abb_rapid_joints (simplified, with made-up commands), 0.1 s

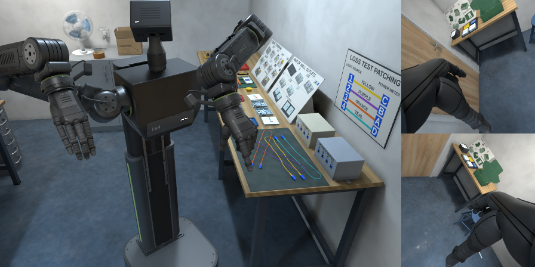R joints 33 124 0 122 -62 70 -152, 361 -352 481, 0 0 -100, 100 0 0, 81, tips 13 -10 103, 18 89 104, 3 90 105, -11 90 102, -24 88 86. L joints 136 4 -116 81 103 -67 73, 545 -63 427, 0 0 -100, -100 0 0, 61, tips 13 11 103, 13 -89 104, 5 -37 63, -9 -33 56, -18 -32 50. Torso joints 759. Base. Camera 967 -452 836, -71 48 -52, 57 82 -1
T_ROB_R: MoveAbsJ [33.2,123.6,0.0,121.6,-62.3,69.8,-152.4], v10, fine, tool0;
T_ROB_R: g_MoveTo 80.6;
T_ROB_R: Set_thumb [12.5,-10.3,103.3];
T_ROB_R: Set_index [17.8,89.0,104.3];
T_ROB_R: Set_middle [3.3,89.6,105.3];
T_ROB_R: Set_ring [-10.5,89.9,102.2];
T_ROB_R: Set_little [-23.7,87.8,85.8];
T_ROB_L: MoveAbsJ [135.6,3.8,-115.7,81.5,103.1,-66.9,73.1], v10, fine, tool0;
T_ROB_L: g_MoveTo 60.7;
T_ROB_L: Set_thumb [12.7,10.6,103.2];
T_ROB_L: Set_index [12.9,-88.9,103.9];
T_ROB_L: Set_middle [5.1,-36.6,62.7];
T_ROB_L: Set_ring [-8.5,-33.3,56.1];
T_ROB_L: Set_little [-18.1,-32.4,50.4];
Set_torso [759.0];
Set_base [0.0,0.0,0.0];

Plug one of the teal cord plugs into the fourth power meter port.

T_ROB_R: MoveAbsJ [33.2,123.6,-0.1,121.5,-62.4,69.8,-152.5], v20, fine, tool0;
T_ROB_L: MoveAbsJ [135.5,3.7,-115.7,81.3,103.1,-66.9,73.1], v20, fine, tool0;
T_ROB_L: Set_thumb [12.6,10.3,103.3];
T_ROB_L: Set_index [13.3,-89.1,104.2];
T_ROB_L: Set_middle [4.9,-36.4,63.0];
T_ROB_L: Set_ring [-8.5,-33.3,55.9];
T_ROB_L: Set_little [-17.9,-33.1,50.5];
Set_base [-0.2,0.1,0.1];
